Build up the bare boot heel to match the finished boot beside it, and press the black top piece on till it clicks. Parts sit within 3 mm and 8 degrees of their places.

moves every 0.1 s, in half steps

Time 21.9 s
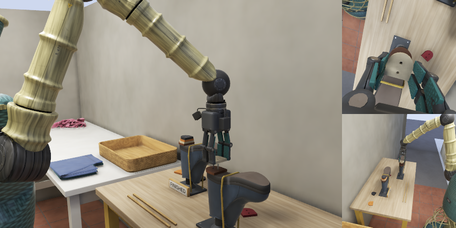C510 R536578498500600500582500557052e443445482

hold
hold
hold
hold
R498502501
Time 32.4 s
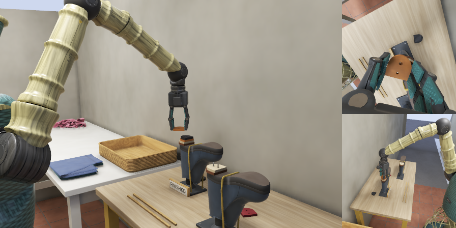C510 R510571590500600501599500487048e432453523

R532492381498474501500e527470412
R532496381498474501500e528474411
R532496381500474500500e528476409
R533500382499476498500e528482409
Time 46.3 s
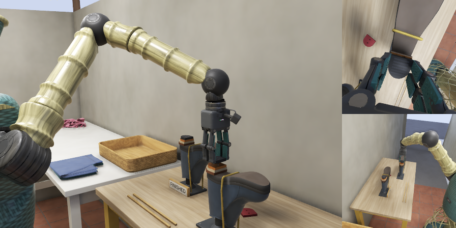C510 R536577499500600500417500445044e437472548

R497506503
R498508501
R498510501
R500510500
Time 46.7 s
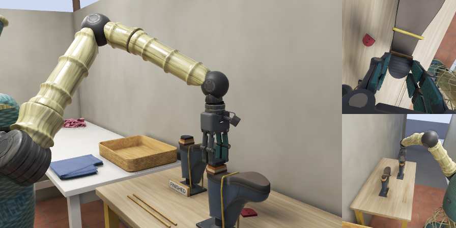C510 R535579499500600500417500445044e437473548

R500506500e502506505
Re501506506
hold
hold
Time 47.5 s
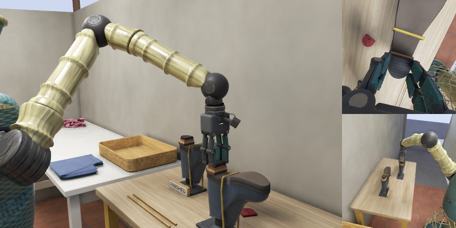C510 R535580499500600500417500445044e438474549

R500520500
R500520500
R498520501
hold
R498512501
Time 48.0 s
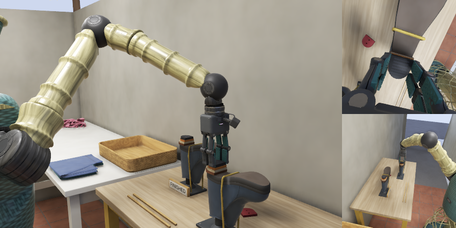C510 R535581499501600499417500445044e438474550

R498504501
R498498501
R498492501
hold
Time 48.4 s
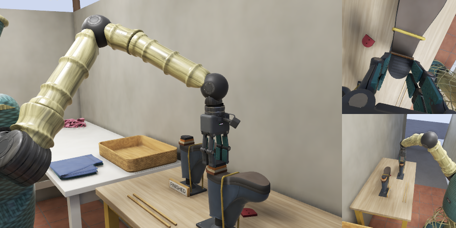C510 R535581499501600499417500445044e437474549

hold
R498498501500500500500
hold
hold
hold
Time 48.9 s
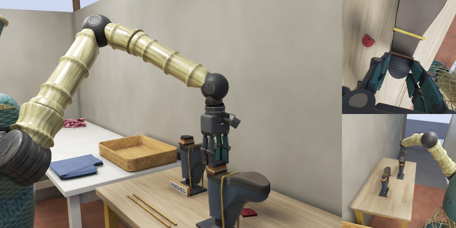C510 R535580499500600499417500445044e438473549

R498498501500500500523
hold
hold
hold
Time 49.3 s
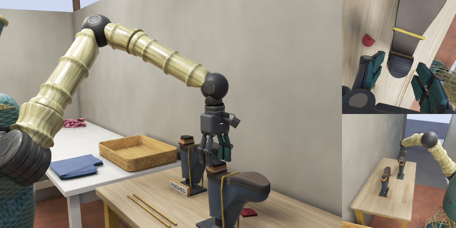C510 R535580499500600499417500445067e437473549

hold
Re500484480
Re500470465
R499500498502502499500e500468461
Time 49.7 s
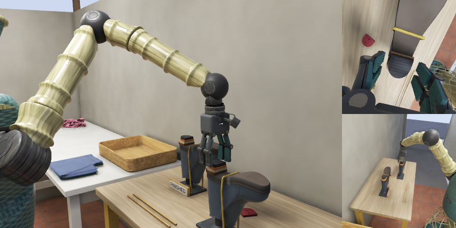C510 R535580499500600499417500445067e437470545

R499498498502500499540e499472463
R498486501500500500540e491478475
R496466502500500500540e484484488
R491444500500500500529e472484495
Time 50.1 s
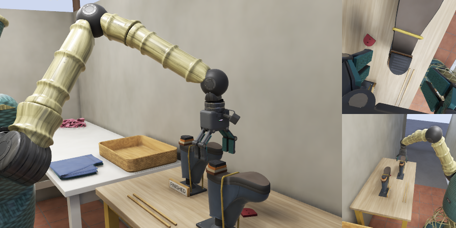C510 R535576499500600500417500445112e436465540

R483428497e460480494
R471420493e447476493
R458416490e437476491
R452426491e438478493
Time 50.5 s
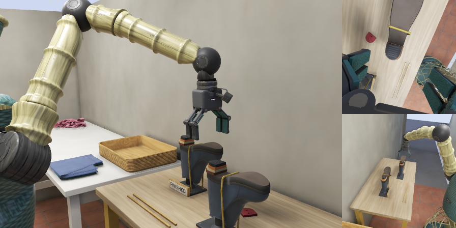C510 R528559497501600500417501445112e424460539

R454440490e440472478
R463460490e452464460
R473476492e466464452
R485488496e481478467
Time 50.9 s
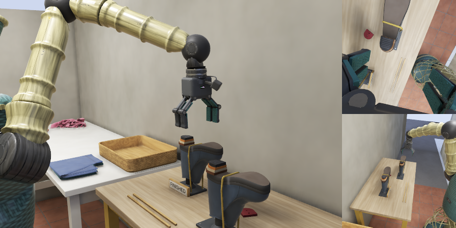C510 R521551496501600500417501445112e413454532

Re494492487
hold
hold
hold
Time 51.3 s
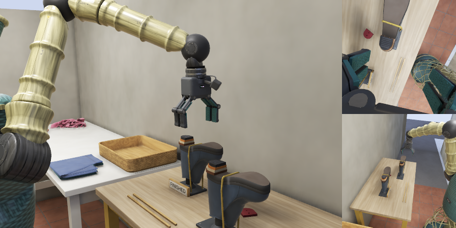C510 R521551496500600500417500445112e413453530

hold
hold
hold
hold
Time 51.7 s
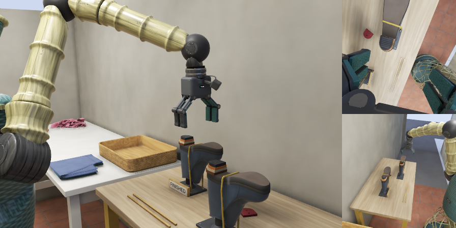C510 R521551496500600500417500445111e413453530

hold
hold
hold
hold
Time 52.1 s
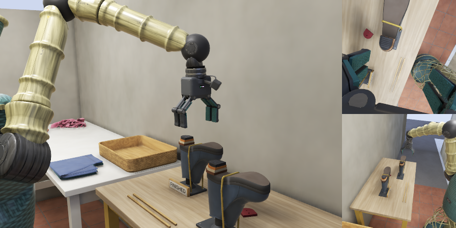C510 R521551496500600500417500445111e413453530

done
